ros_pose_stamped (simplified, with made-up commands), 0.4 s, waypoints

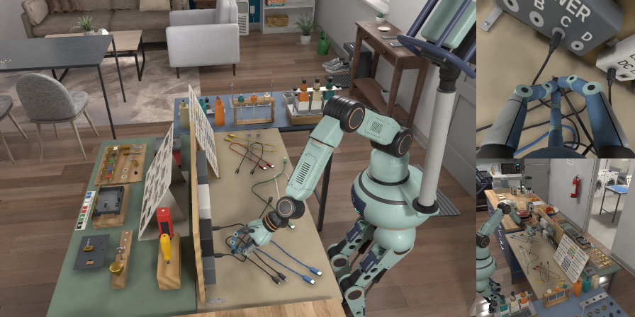R 615 278 916, 70 -4 -71, -4 -100 2, 5, tips 0 -5 144, 13 5 145, -10 6 145. Base. Camera 706 1237 1965, -9 -82 -57, -99 12 -2
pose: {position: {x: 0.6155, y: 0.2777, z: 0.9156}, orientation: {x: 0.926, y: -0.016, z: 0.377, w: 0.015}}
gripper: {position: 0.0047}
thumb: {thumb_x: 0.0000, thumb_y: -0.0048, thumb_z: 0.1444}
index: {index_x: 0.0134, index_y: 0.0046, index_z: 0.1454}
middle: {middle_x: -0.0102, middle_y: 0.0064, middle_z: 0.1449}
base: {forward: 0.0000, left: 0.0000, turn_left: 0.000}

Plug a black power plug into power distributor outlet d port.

pose: {position: {x: 0.6169, y: 0.2732, z: 0.9329}, orientation: {x: 0.922, y: -0.194, z: 0.328, w: -0.071}}
gripper: {position: 0.0000}
thumb: {thumb_x: 0.0000, thumb_y: 0.0043, thumb_z: 0.1390}
index: {index_x: -0.0035, index_y: -0.0021, index_z: 0.1359}
middle: {middle_x: 0.0051, middle_y: -0.0026, middle_z: 0.1354}
base: {forward: 0.0001, left: 0.0000, turn_left: 0.000}
